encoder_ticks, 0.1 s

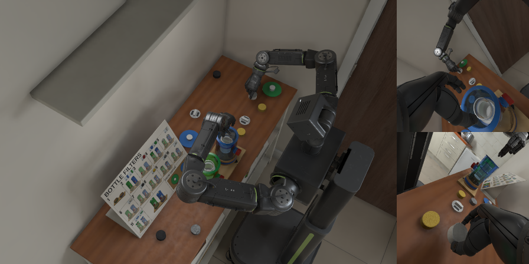R joints 81 76 -100 87 128 -68 -93, 435 -380 70, 0 0 -100, 0 100 0, 23, tips 13 14 104, 13 63 105, 5 37 55, -8 33 50, -18 33 45. L joints 107 33 -99 116 110 -48 -12, 397 -28 243, 0 0 -100, 0 100 0, 55, tips 13 -5 105, 20 -73 106, 5 -72 105, -9 -34 53, -18 -34 47. Torso joints 707. Base. Camera 21 826 1704, 28 -45 -85, -85 -53 0
2964,2914,911,3039,3502,1277,990,23,13,14,104,13,63,105,5,37,55,-8,33,50,-18,33,45,3265,2423,923,3363,3302,1506,1908,55,13,-5,105,20,-73,106,5,-72,105,-9,-34,53,-18,-34,47,707,0,0,2048

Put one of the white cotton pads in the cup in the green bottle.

2970,2916,916,3040,3502,1267,996,8,14,27,102,14,51,103,6,37,53,-8,34,48,-17,33,44,3267,2421,928,3360,3309,1500,1906,55,13,-6,105,20,-73,106,5,-72,106,-8,-34,54,-18,-34,47,707,0,0,2048
